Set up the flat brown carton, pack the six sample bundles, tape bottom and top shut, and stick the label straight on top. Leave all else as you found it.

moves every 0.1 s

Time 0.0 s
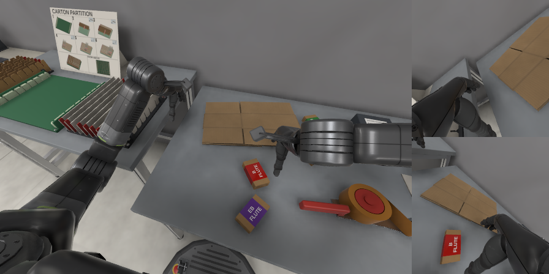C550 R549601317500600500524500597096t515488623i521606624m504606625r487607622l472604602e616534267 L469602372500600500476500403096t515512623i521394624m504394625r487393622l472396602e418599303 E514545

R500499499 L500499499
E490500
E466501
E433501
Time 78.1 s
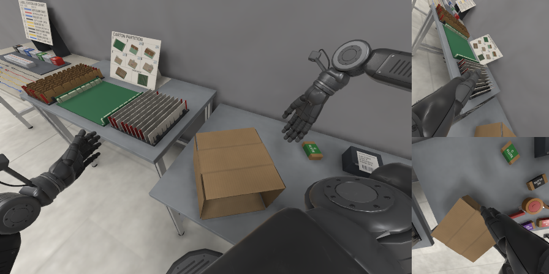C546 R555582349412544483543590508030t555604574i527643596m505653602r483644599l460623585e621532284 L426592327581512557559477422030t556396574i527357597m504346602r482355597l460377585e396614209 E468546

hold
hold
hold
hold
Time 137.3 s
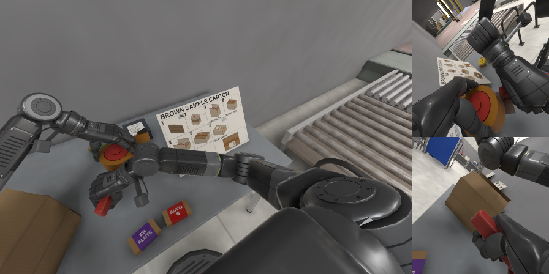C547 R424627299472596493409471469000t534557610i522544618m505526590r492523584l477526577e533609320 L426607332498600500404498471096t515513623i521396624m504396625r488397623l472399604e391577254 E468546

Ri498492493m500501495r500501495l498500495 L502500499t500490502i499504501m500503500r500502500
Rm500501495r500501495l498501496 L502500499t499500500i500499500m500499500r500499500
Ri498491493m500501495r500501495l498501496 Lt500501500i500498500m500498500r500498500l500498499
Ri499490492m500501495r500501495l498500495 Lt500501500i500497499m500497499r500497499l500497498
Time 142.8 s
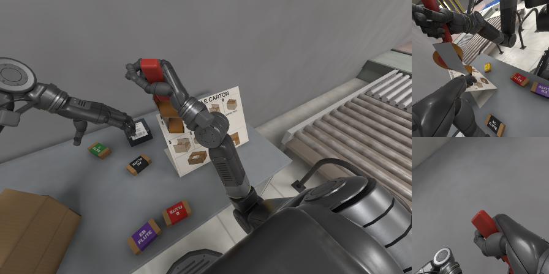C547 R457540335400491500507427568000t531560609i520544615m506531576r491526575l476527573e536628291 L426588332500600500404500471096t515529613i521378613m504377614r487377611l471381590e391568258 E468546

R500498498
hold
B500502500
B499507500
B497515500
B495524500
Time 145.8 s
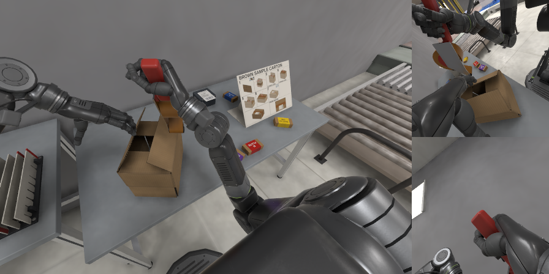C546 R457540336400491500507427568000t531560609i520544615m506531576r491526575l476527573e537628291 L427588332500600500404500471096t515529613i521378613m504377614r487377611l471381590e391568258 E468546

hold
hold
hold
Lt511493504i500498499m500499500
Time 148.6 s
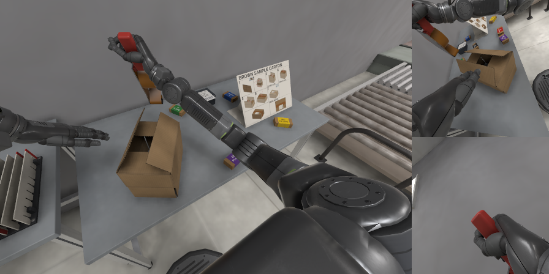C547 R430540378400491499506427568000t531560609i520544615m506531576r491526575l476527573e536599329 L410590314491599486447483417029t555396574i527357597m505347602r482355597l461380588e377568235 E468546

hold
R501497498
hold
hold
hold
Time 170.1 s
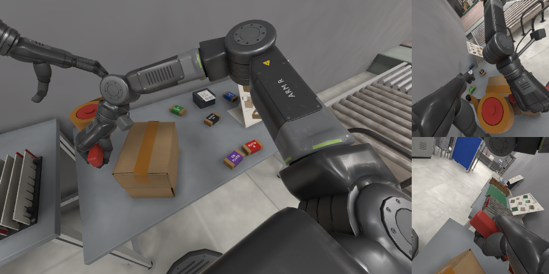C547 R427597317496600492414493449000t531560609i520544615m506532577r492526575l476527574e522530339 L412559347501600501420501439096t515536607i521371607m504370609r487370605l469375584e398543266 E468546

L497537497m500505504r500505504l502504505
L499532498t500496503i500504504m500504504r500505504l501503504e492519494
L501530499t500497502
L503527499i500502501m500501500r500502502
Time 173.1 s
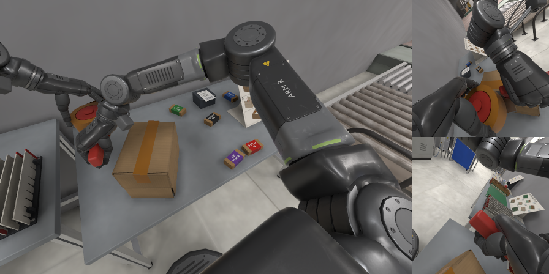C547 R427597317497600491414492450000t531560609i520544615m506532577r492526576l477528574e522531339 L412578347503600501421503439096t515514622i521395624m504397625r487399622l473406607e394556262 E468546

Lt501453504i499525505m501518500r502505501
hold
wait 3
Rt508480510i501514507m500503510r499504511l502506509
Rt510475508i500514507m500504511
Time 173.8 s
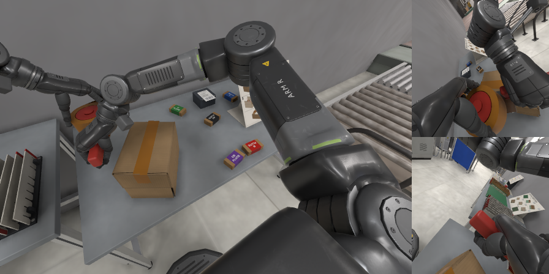C547 R426597317497600491414492449000t532559610i520545616m506532578r491527577l477528576e522531339 L412578347503600501421503438096t515514622i522394624m504397626r487399622l473408608e394556262 E468546

Rt511470508i500514507m500504511r498505511l502506509
Rt514463505i500515505m500506511r499506511l501507508 Lt501454504i498525505r501504500
Rt509461502i500514503m500507511r499507511l501508508
R501501498499500499500t501463501i501513502m499507510r500508510l501509508
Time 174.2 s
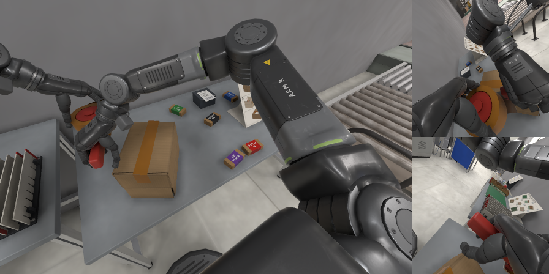C547 R426596318496600492414492450022t548515621i521565625m506539594r490534594l478537588e523530339 L412578347503600500421503438096t515514622i522395624m504397626r487399622l473408608e394557262 E468546

Rt492471499m499508510r500509510l501509507 Lr502505501
Rt489480499m500509510r499510509l501510507
R501499499t488483498i500501500m500510509r499511509l500510506
Rt489484496m500511509r499511508l499511506
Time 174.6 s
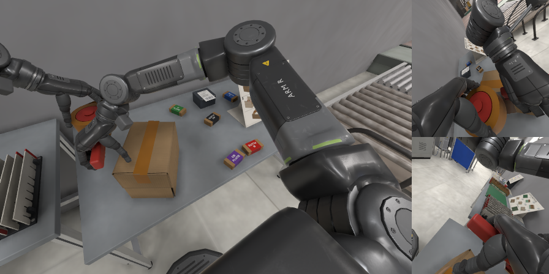C547 R426597317497600491414493450062t538484620i521573625m505550606r489547606l479549597e522530339 L412578347503600501421503438096t515514622i522395624m504397626r487399622l473408608e394557262 E468546

Rt492487496m499512508r499512507l498511505
Rt495492497m499511507r500513507l497510504 Lt500454504i497524504
Rt497496498m499508506r500513506l498508504
Rm500505505r500510505l498505503
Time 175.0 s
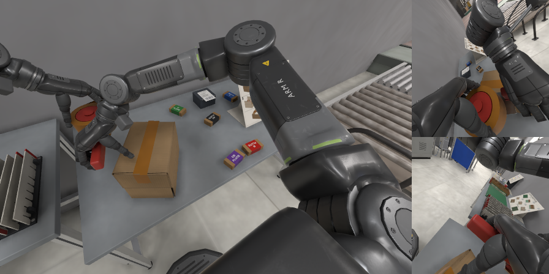C547 R426597317497600491414493450077t530476618i521573625m504563616r488562615l476561603e522531339 L412578347503600501421503438096t515515622i522395624m504398626r487399622l473408608e393557262 E468546

Rm500504504r499507504l499504502
Rm500504504r499505503l499504502
Rm500504504r499504503l499504502
Rm500504504r500504503l499503502
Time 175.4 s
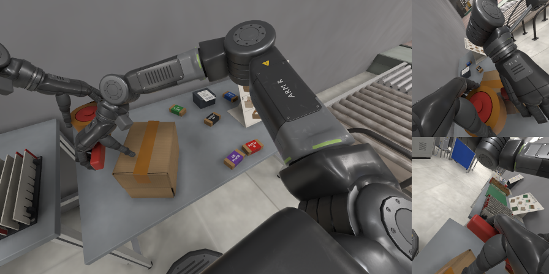C547 R426597317497600491414493450083t528472616i521573625m504567621r487570619l474566606e522531339 L412578347503600501421503438096t515515622i522395624m504398626r487399622l473407608e393557262 E468546

Rm500504503l499504502
Rm500503503l499504502
R500493498l500504501
R498483498m500501501l499504501 Li496524504m502517499
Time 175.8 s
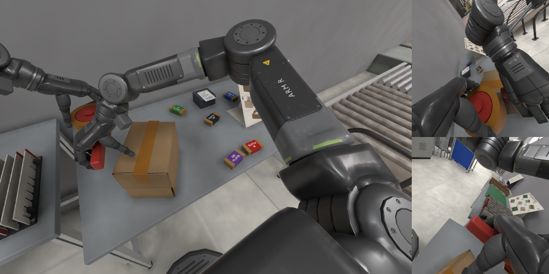C547 R426595317497600491414493450086t528472616i521573625m504573626r488573622l473572608e522530339 L412578347503600501421503438096t515515622i522395624m504398626r487399622l473407608e393557262 E468546

R496474497
R495471497
R496468497e497485494
R497462498
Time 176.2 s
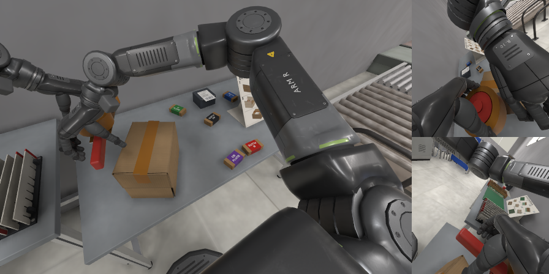C547 R424583316497600491414493450086t528472616i521573625m504573626r488573622l472574609e522525337 L412578347503600501421503438096t515515622i522395624m504398626r487400622l473407608e394557262 E468546

R498457498e500489496
R499456499
R500465500
R500483499
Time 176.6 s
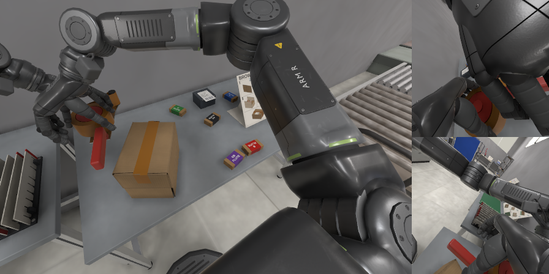C547 R423567317497600491414493450086t528472616i521573625m504573626r488573622l472574609e522520335 L412579347503600501421503438096t515515622i522395624m504398626r487400622l473407608e393557262 E468546

hold
hold
R501499499
Lt499454504i496523504 B501501496
B503506484
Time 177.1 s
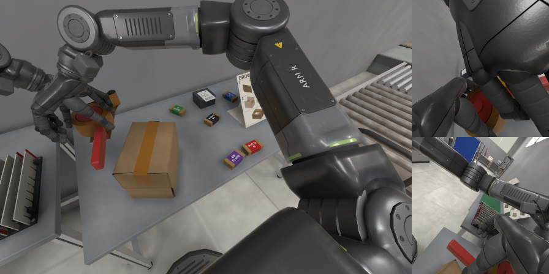C547 R423567316497600491414493450086t528472616i521573625m504573626r488573622l472574609e521520335 L412579347503600501421503438096t515515622i522395624m504398626r487400622l473407608e393557262 E468546

B506512467
L500498499500500499500 B509518452
B511522440
B512524433
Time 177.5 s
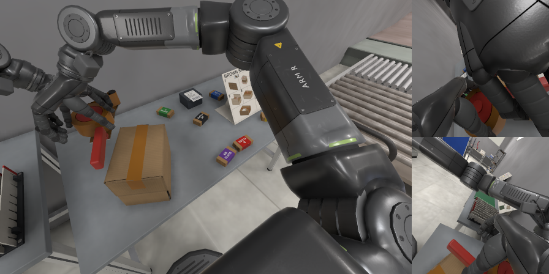C547 R423567317497600491414493450086t528472616i521573625m504573626r488573622l472574609e521520335 L412579347504600501421503438096t514515622i521395624m504398626r487400622l473406608e393557262 E468546

B513524432
B513524435
B511521443
B508516454
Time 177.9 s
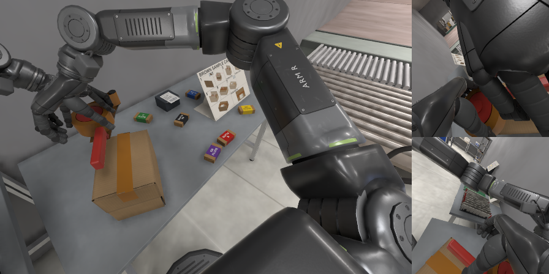C547 R423567317497600491414493450086t528472616i521573625m504573626r488573622l472574609e522520335 L413579347504600501421503438096t514515622i521395624m504398626r487400622l473406607e394557262 E468546

B505510470
B502505487
hold
hold
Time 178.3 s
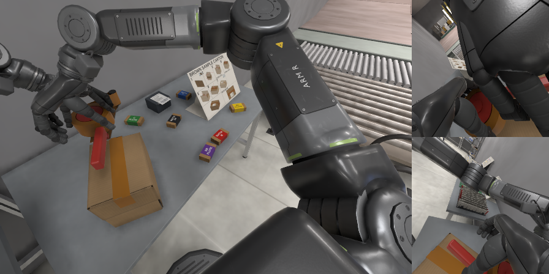C547 R423567316497600491414493450086t528472616i521573625m504573626r488573622l472574609e522520335 L413579347504600501421503438096t514515622i521395624m504398626r487400622l473406607e394557262 E468546

Lt501454504i495522504m502517500r503505501
hold
hold
hold
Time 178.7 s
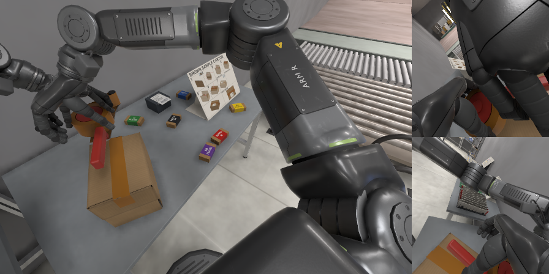C547 R423567317497600491414493450086t528472616i521573625m504573626r488573622l472574609e522520335 L412579347504600501421503438096t514515622i520395624m504398626r488399622l473406607e394557262 E468546

hold
hold
L483509488500497500500
L463518477500495501500
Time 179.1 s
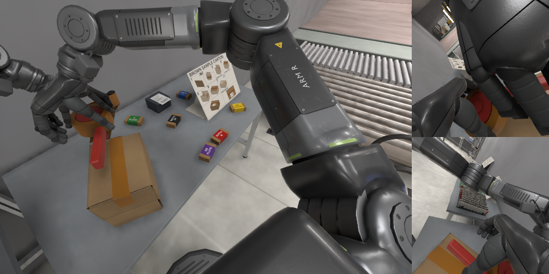C547 R423567316497600491414493450086t528472616i521573625m504573626r488573622l472574609e521520335 L410580346504600501422503437096t515515622i520395624m504398626r489399622l473406607e392558260 E468546

L450517471500492501500i497521504m503517500r500505501
L451507470500491500500
L451503470500490501500
L452503471500491501500e482501472
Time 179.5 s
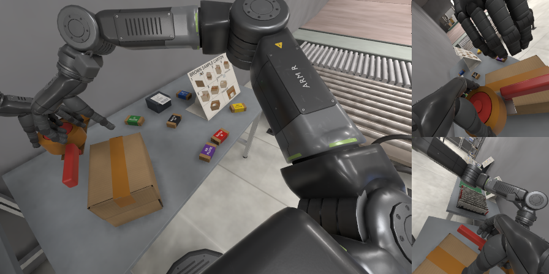C547 R423567317497600491414493450086t528472616i521573625m504573626r488573622l472574609e522520335 L389586334502600502431503428096t515515622i520395624m504398626r488399623l473406607e382564246 E468546

L454510472499491501500e485502472
L457518473499491501500e488507473
L463529477499492501500e492512476
L469538481500492501500
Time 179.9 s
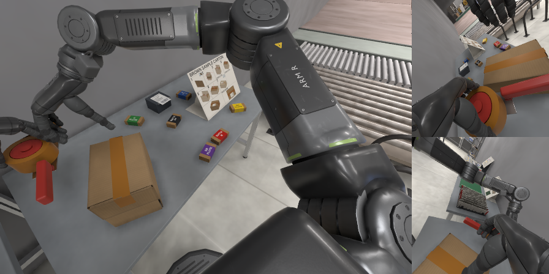C546 R423567317497600491414493450086t528472616i521573625m504573626r488573622l472574609e522520335 L370594323501600501441502419096t515515622i520395624m504398626r488399623l473406607e376567235 E468546

L476546485500493501500
L481549488500495501500
L486551490500497501500
L489552492500498501500
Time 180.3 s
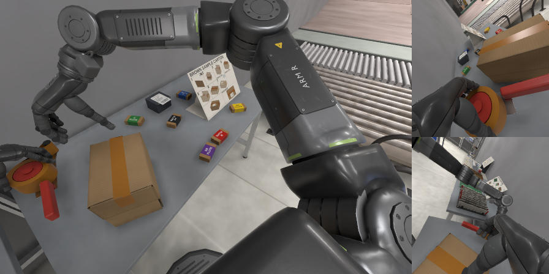C546 R423567317497600491414493450086t528472616i521573625m504573626r488573622l472574609e522520336 L361616317500600501447501415096t515515622i520395624m504398626r488399623l473406607e377576228 E468546

L491554493
L493550494
L497531496
L500508499t500454504i498520504m503518500r499505501
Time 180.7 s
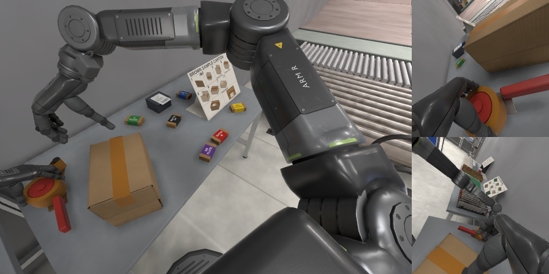C546 R423567317497600491414493450086t528472616i521573625m504573626r488573622l472574609e522520335 L357637315500600501448501414096t515515622i520395624m504398626r488399623l473406607e380584229 E468546

hold
hold
hold
hold
L501496500
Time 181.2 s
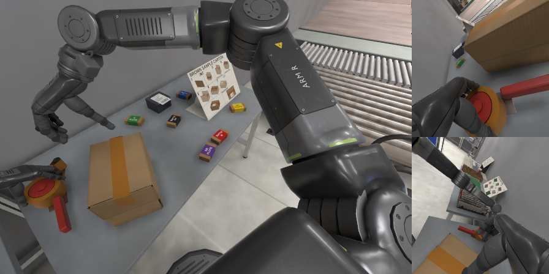C546 R423567317497600491414493450086t528472616i521573625m504573626r488573622l472574609e522520335 L357637315500600501448501414096t515515622i520395624m504398626r487399623l473406607e380583229 E468546

L502495501
hold
hold
hold
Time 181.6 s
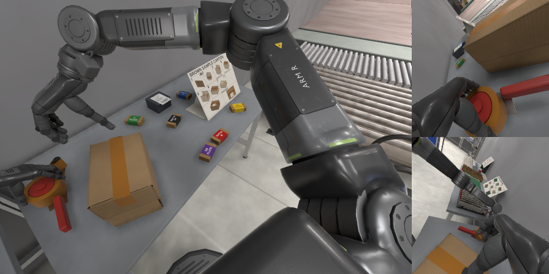C546 R423567317497600491414493450086t528472616i521573625m504573626r488573622l472574609e522520335 L357636316500600501448501414096t515515622i520395624m504398626r487399623l473406607e380583229 E468546

L502514500500500499500
L502530501500501497500
L503536501500502497500
L502528502501502498500
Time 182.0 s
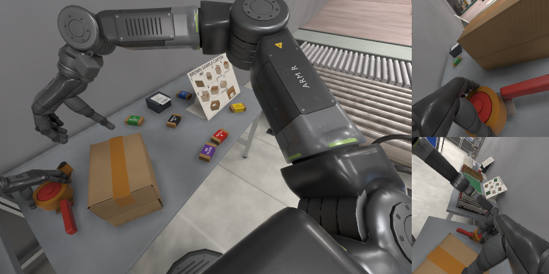C546 R423567317497600491414493450086t528472616i521573625m504573626r488573622l472574609e522520336 L357647316503600501447503415096t515515622i520395624m504398626r487399623l473406607e383586235 E468546

L502521500
L502513499
L501505499500500500500
hold
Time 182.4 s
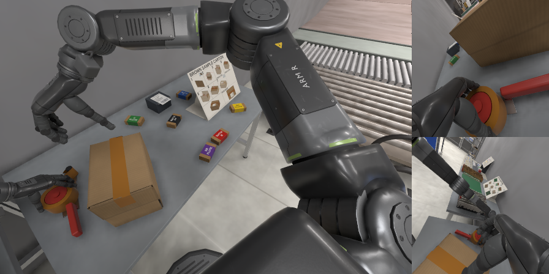C546 R423567317497600491414493450086t528472616i521573625m504573626r488573622l472574609e522520335 L357654316504600502446504416096t515515622i520395624m504398626r487399623l473406607e386587239 E468546

hold
hold
Lt499454504i498519504m502518500
Lt499466505i499514503m502514500r500503500
Lt499489503i499504501m501505500r500501500l500499500
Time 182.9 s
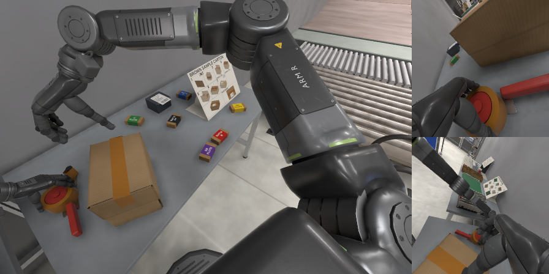C546 R423567317497600491414493450086t528472616i521573625m504573626r488573622l472574609e522520336 L357654316505600502446504416096t515515622i521395624m504398626r487399623l473406607e387587240 E468546

Lt500501500i500499500m500499500r500499500
Lt500501499i500498499r500498500
Lt500501499i500497499m500498500r500498500l500498499
Lt500500499i500497499m500498500r500497500l500497499
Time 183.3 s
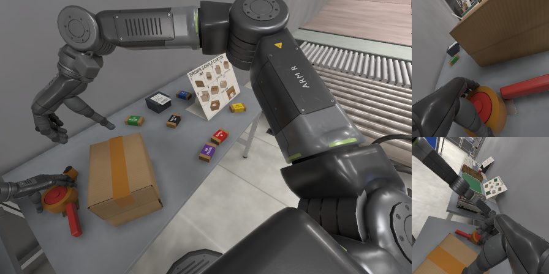C546 R423567317497600491414493450086t528472616i521573625m504573626r488573622l472574609e522520336 L357654316504600502446504416096t514520620i521394624m504396625r487398622l473405607e386587240 E468546

Lt500502498i500493496m500492497r500492497l500494497
Lt500509495i500488493m500487493r500487493l500488493
Lt501514491i500484490m500487492r501485491l499479485
Lt500510493i500488491m500488492
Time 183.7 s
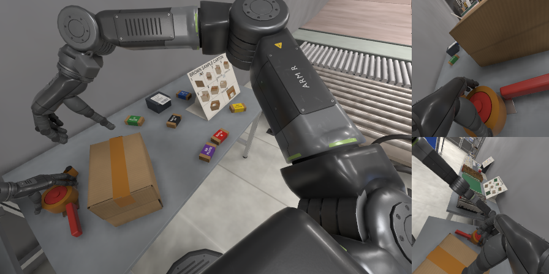C546 R423567317497600491414493450086t528472616i521573625m504573626r488573622l472574609e522520335 L357654316504600501446504416096t515527615i521385620m504384620r487385616l473393601e387587240 E468546

Lt502504497i500495495r500492495
Lt499498501i500497496l499496496
Lt500497501i500499498r500497498
hold
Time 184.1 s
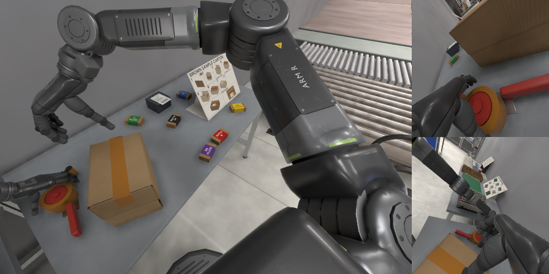C546 R423567317497600491414493450086t528472616i521573625m504573626r488573622l472574609e522520335 L357654316504600501446504416096t515530613i521378614m504377615r487377612l472382592e387587240 E468546

hold
hold
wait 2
L502495499
L502478499e490494489
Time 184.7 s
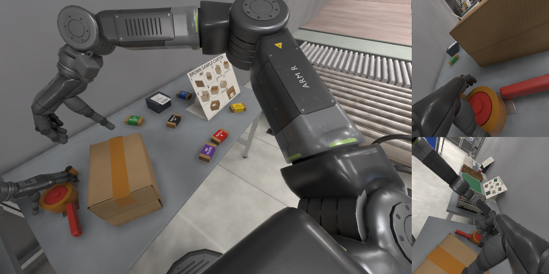C546 R423567317497600491414493450086t528472616i521573625m504573626r488573622l472574609e522520335 L357654316504600501446504416096t515529613i521378614m504377615r488377611l472383592e386587239 E468546

L501459499
L501449499
L502452499
L502469500
